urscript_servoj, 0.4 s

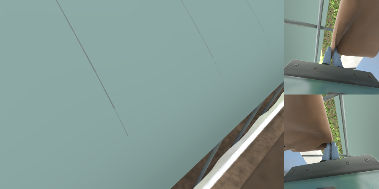R joints 96 7 -98 34 41 -30 -29, 838 -124 293, 97 2 -24, 24 0 97, 3. L joints 95 5 -93 33 36 -34 -28, 836 117 292, 97 2 -24, -24 0 -97, 7. Torso joints 325. Base. Camera 1309 -625 1065, -58 48 -66, 63 78 2
servoj([1.6813, 0.1138, -1.7064, 0.5858, 0.7132, -0.5176, -0.4984]) # right
rq_move(247) # right
servoj([1.6562, 0.0825, -1.6147, 0.5697, 0.6203, -0.5881, -0.4971]) # left
rq_move(238) # left
set_torso([0.325])
set_base([0.000, 0.000, 0.0000])

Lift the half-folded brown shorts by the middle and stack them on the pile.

servoj([1.6836, 0.1394, -1.7092, 0.6392, 0.6757, -0.5368, -0.4550]) # right
rq_move(255) # right
servoj([1.6562, 0.1126, -1.6189, 0.6342, 0.5836, -0.6127, -0.4512]) # left
rq_move(244) # left
set_base([0.000, 0.000, -0.0004])
